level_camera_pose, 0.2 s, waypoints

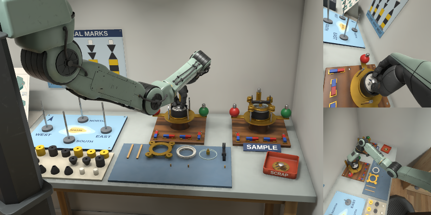R 34 751 1481, 0 100 0, -59 0 80, 17, tips 19 37 149, 31 73 150, 8 73 150, -13 52 67. Base. Camera 878, -3 46 89, 100 6 0
R509688620500600500441500580017t500500500i500500500m500500500r500500500 B500500500

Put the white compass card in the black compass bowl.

R509682620500600500441500580034t500491500i500510500m500510500r500498507
